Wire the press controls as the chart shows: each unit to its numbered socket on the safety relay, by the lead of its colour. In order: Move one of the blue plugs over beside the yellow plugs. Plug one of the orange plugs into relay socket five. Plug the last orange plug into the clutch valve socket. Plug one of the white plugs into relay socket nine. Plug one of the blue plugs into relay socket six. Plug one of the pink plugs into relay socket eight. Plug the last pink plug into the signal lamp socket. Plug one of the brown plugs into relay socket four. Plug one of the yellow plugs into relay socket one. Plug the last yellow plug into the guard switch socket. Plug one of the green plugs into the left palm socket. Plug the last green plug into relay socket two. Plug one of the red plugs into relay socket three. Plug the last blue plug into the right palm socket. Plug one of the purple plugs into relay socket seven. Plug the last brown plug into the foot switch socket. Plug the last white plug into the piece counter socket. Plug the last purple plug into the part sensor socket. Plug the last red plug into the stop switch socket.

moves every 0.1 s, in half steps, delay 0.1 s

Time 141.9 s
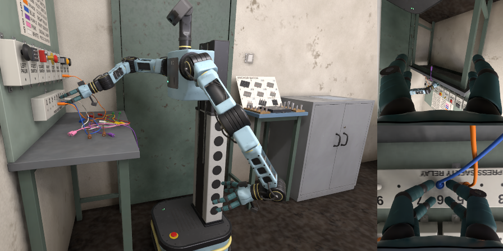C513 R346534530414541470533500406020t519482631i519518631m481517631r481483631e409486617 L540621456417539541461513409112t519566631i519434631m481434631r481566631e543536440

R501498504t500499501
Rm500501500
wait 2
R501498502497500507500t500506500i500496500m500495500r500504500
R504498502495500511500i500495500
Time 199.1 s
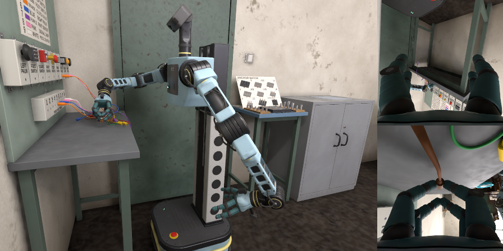C513 R394552522513567427598500518008t519488629i519512629m481506627r481496627e418512631 L540628456417539541461513409112t519566631i519434631m481434631r481566631e543544440

R485418496497556500500
R481426494497560500500t500511496i500483493m500490495r500509496
R477434492497560500500t500510496i500485493m500492496r500508496
R471446491497562500500t500511496i500483493m500490495r500509496
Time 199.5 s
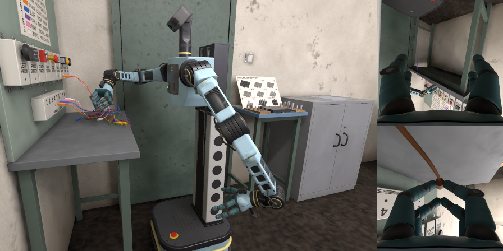C513 R389537521483566427598500478009t518487630i519512629m481507628r481495627e419505634 L540628456417539541461513409112t519566631i519434631m481434631r481566631e543544440

R469458490497562500500t500510496i500485493m500492496r500508496
R466472490498562501500t500512495i500481491m500488494r500511494
R463480489498564501500t500515493i500478488m500485491r500515491
R461488486497564502500t500517492i500475486m500481489r500518489
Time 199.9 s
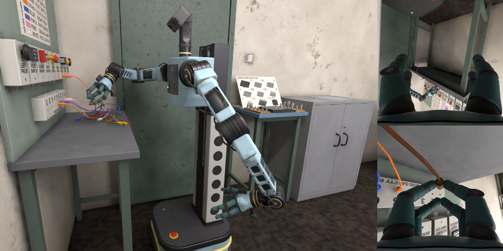C513 R384531519460566436585500448009t518487630i519512629m481506628r481495627e417504630 L540628456417539541461513409112t519566631i519434631m481434631r481566631e543544440

R460494484497564502500t501520490i500472483m500478486r500521487
R457500484498560501500t501522488i500469479m500476483r500524483
R454506483498556501500t500523487i500467478m500474482r500525482
R446512479498550501500t500524487i500466477m500473481r500526482e473506424
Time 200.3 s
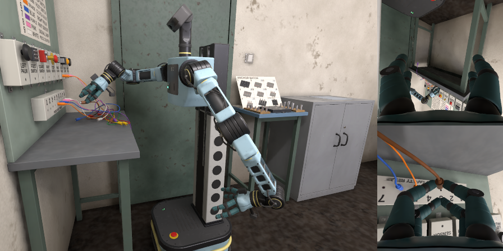C513 R375530517439565454560500420008t519487629i519511629m481506627r481496627e410506619 L540628456417539541461513409112t519566631i519434631m481434631r481566631e543544440

R442520477500542500500e478504427
R442524477501532502500e484504436
R448524478501524502500
R460520484500516500500
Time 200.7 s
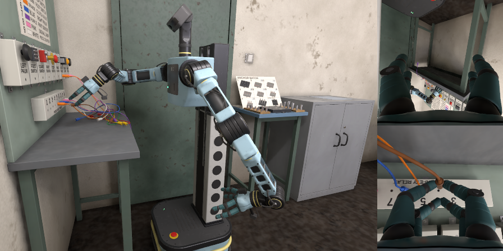C513 R365533512429564470539500408007t519488629i519511629m481506627r481496627e406506606 L540628456417539541461513409112t519566631i519434631m481434631r481566631e543544440

R473516490500510500500
hold
Rt500521489i501469480m500476484r500523484
R501502502t500516493i501477487m500483490r500516491
